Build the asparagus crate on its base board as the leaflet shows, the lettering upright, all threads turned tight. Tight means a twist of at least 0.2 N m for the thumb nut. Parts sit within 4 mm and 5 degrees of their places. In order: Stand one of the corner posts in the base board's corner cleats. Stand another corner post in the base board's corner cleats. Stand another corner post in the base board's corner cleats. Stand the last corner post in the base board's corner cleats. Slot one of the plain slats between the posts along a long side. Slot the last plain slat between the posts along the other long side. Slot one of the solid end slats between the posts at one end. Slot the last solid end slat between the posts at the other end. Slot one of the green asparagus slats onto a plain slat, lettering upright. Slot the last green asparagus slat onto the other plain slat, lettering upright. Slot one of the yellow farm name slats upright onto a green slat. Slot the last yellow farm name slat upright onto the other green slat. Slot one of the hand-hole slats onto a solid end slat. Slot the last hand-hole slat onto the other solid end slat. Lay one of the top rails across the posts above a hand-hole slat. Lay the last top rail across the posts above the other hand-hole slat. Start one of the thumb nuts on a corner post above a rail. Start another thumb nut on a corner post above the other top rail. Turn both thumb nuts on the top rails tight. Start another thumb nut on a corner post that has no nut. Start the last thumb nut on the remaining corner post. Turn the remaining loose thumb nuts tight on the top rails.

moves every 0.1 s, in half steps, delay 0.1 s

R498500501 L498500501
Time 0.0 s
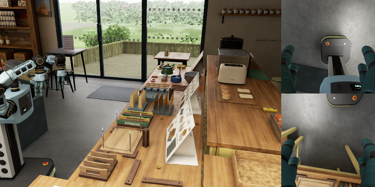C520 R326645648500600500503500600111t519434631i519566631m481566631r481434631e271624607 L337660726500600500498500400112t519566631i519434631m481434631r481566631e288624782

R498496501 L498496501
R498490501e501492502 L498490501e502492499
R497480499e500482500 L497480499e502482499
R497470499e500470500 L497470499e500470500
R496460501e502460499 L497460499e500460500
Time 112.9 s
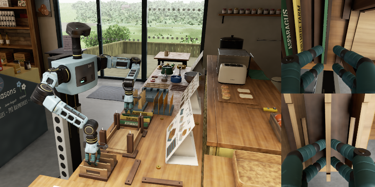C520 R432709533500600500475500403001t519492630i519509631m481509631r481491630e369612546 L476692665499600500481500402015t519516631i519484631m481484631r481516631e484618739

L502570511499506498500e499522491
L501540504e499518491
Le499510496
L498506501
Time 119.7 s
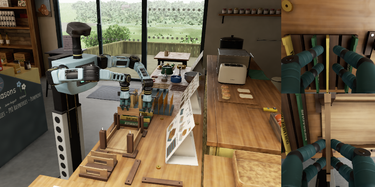C520 R471676645501600497475497403001t519491630i519509631m481509631r481491630e425597590 L511694679500600500475500403015t519516631i519484631m481484631r481516631e482616746

R499512498
R499508498
hold
hold
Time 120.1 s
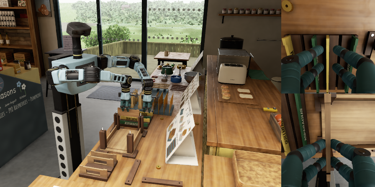C520 R471678645499600497476497403001t519491630i519509631m481509631r481491630e425599590 L511694679500600500475500403015t519516631i519484631m481484631r481516631e482616746

hold
R497516499
R497536499
R497562499
R496580498
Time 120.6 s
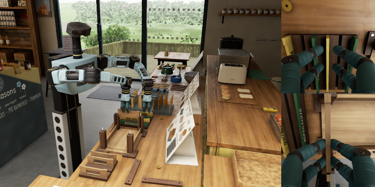C520 R471681645499600497475497403001t519491630i519509631m481509631r481491630e426600591 L511694679500600500475500403015t519516631i519484631m481484631r481516631e482616746

R497592499
R496596498
R497588499
R497576499
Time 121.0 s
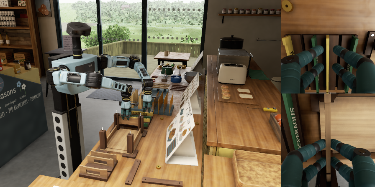C520 R471696645498600497475497403001t519491630i519509631m481509631r481491630e427608593 L511694679500600500475500403015t519516631i519484631m481484631r481516631e482616746

R496556501
R496540498
R497522499
hold
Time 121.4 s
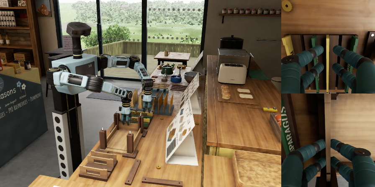C520 R471706645498600497475497403001t519491630i519509631m481509631r481491630e427614595 L511694679500600500475500403015t519516631i519484631m481484631r481516631e482616746

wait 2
Rt500515493i500473484m500473484r500525486
Rt500505498i500490496m500490496r500509496
Rt500499500i500501500m500501500r500499500
Rt500497500i500503500m500503500r500497500
Rt500496500i500505500m500505500r500496500
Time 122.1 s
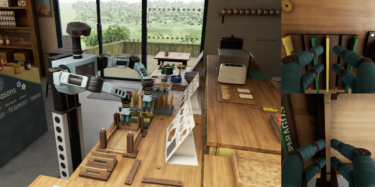C520 R471706645499600497476497403004t519489631i519510631m481511631r481490631e427615595 L511694679500600500475500403015t519516631i519484631m481484631r481516631e482616746

hold
hold
Rt500498500i500502500m500502500r500498500
R497496499t500498500r500498500
R497480499
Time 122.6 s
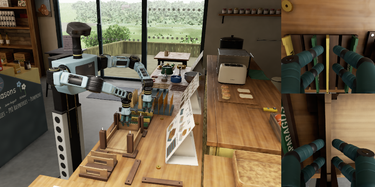C520 R471707645499600497475497403012t519486631i519515631m481515631r481486631e427615595 L511694679500600500475500403015t519516631i519484631m481484631r481516631e482616746

R496460498i500501500m500501500
R494428487
R486406473
R477398445
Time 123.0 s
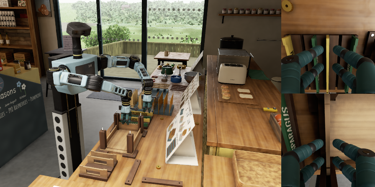C520 R471701645499600497476497403015t519484631i519516631m481516631r481485631e427612594 L511694679500600500475500403015t519516631i519484631m481484631r481516631e482616746

R468406418
R459426393
R453444377501500502500e433452401
R449462371e425464403
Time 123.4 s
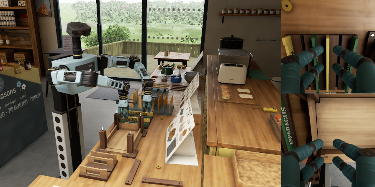C520 R467686634500600498475498403015t519484631i519516631m481516631r481485631e421601581 L511694679500600500475499403015t519516631i519484631m481484631r481516631e482616746

R446474367e416472407
R447480364501500502500e410482414 L497498499
R447486364
R447486364
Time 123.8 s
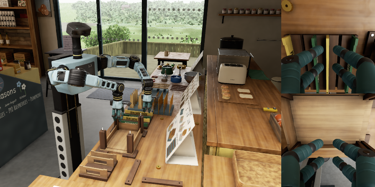C520 R459681612500600498476498403015t519484631i519516631m481516631r481485631e408596565 L511694679500600500475500403015t519516631i519484631m481484631r481516631e482616746

R446488363
R446488363501502502500
R446490363
R447500364e399508462
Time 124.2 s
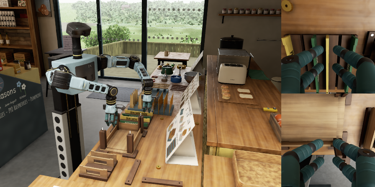C520 R451679591500600499475499403015t519484631i519516631m481516631r481485631e390595554 L511694679500600500475500403015t519516631i519484631m481484631r481516631e482616746

R448514366e410514471
R451538374500500500500e421534476
R456562385e440544483
R463586409e466548489
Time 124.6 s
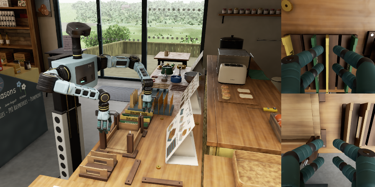C520 R443680569500600500475500403015t519484631i519516631m481516631r481485631e374598548 L510694678500600500475500403015t519516631i519484631m481484631r481516631e482616746

R472600434
R483592464
R490574482
R494544494
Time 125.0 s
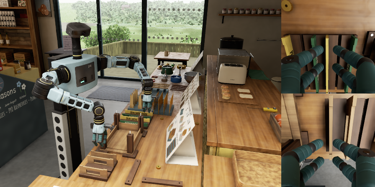C520 R438695557499600501475500403015t519484631i519516631m481516631r481485631e371605546 L510694678500600500475500403015t519516631i519484631m481484631r481516631e482616746

hold
R497506499
hold
hold
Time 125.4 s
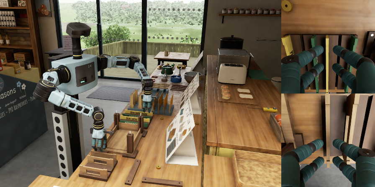C520 R438700556500600500475500403015t519484631i519516631m481516631r481485631e372607547 L510694678500600500475500403015t519516631i519484631m481484631r481516631e482616746

hold
hold
hold
R499498503
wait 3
R498510501
